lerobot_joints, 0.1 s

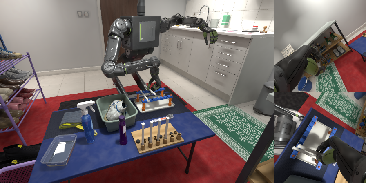R joints 29 35 -55 115 52 -95 -2, 299 -137 156, -33 -41 -85, 32 80 -50, 7, tips 14 35 124, 24 57 126, 6 57 126, -10 42 58, -22 41 52. L joints 73 113 -74 121 119 -29 -28, 394 411 446, 36 -14 -92, -85 35 -39, 30, tips 15 -24 124, 21 -69 126, 4 -70 125, -13 -71 121, -27 -72 110. Torso joints 254. Base. Camera 980 -777 631, -70 54 -47, 61 79 0
{"right_j1.pos": 29.0, "right_j2.pos": 35.2, "right_j3.pos": -55.1, "right_j4.pos": 115.3, "right_j5.pos": 51.7, "right_j6.pos": -94.6, "right_j7.pos": -2.3, "right_grip.pos": 7, "right_thumb_x.pos": 14.2, "right_thumb_y.pos": 35.2, "right_thumb_z.pos": 124.5, "right_index_x.pos": 24.4, "right_index_y.pos": 57.1, "right_index_z.pos": 126.2, "right_middle_x.pos": 6.3, "right_middle_y.pos": 57.4, "right_middle_z.pos": 125.6, "right_ring_x.pos": -9.7, "right_ring_y.pos": 42.0, "right_ring_z.pos": 57.8, "right_little_x.pos": -21.8, "right_little_y.pos": 41.3, "right_little_z.pos": 52.3, "left_j1.pos": 72.7, "left_j2.pos": 112.7, "left_j3.pos": -74.4, "left_j4.pos": 120.9, "left_j5.pos": 118.9, "left_j6.pos": -28.6, "left_j7.pos": -27.7, "left_grip.pos": 32, "left_thumb_x.pos": 15.3, "left_thumb_y.pos": -24.4, "left_thumb_z.pos": 124.2, "left_index_x.pos": 21.0, "left_index_y.pos": -69.5, "left_index_z.pos": 125.6, "left_middle_x.pos": 4.0, "left_middle_y.pos": -70.1, "left_middle_z.pos": 125.5, "left_ring_x.pos": -12.6, "left_ring_y.pos": -70.7, "left_ring_z.pos": 121.3, "left_little_x.pos": -27.3, "left_little_y.pos": -72.3, "left_little_z.pos": 109.5, "t1.pos": 254.1, "forward.pos": 0.0, "left.pos": 0.0, "turn_left.pos": 0.0}

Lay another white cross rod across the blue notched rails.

{"right_j1.pos": 26.5, "right_j2.pos": 34.2, "right_j3.pos": -55.7, "right_j4.pos": 112.0, "right_j5.pos": 53.4, "right_j6.pos": -92.5, "right_j7.pos": -3.1, "right_grip.pos": 0, "right_thumb_x.pos": 15.4, "right_thumb_y.pos": 45.0, "right_thumb_z.pos": 121.7, "right_index_x.pos": 23.1, "right_index_y.pos": 51.3, "right_index_z.pos": 124.3, "right_middle_x.pos": 5.7, "right_middle_y.pos": 53.9, "right_middle_z.pos": 123.5, "right_ring_x.pos": -9.9, "right_ring_y.pos": 41.5, "right_ring_z.pos": 58.5, "right_little_x.pos": -21.3, "right_little_y.pos": 40.5, "right_little_z.pos": 52.9, "left_j1.pos": 72.7, "left_j2.pos": 112.7, "left_j3.pos": -74.4, "left_j4.pos": 120.9, "left_j5.pos": 118.9, "left_j6.pos": -28.6, "left_j7.pos": -27.7, "left_grip.pos": 32, "left_thumb_x.pos": 15.4, "left_thumb_y.pos": -24.2, "left_thumb_z.pos": 124.3, "left_index_x.pos": 21.0, "left_index_y.pos": -69.7, "left_index_z.pos": 125.6, "left_middle_x.pos": 4.0, "left_middle_y.pos": -70.2, "left_middle_z.pos": 125.5, "left_ring_x.pos": -12.6, "left_ring_y.pos": -70.8, "left_ring_z.pos": 121.3, "left_little_x.pos": -27.4, "left_little_y.pos": -72.4, "left_little_z.pos": 109.5, "t1.pos": 254.1, "forward.pos": 0.1, "left.pos": 0.1, "turn_left.pos": 0.0}
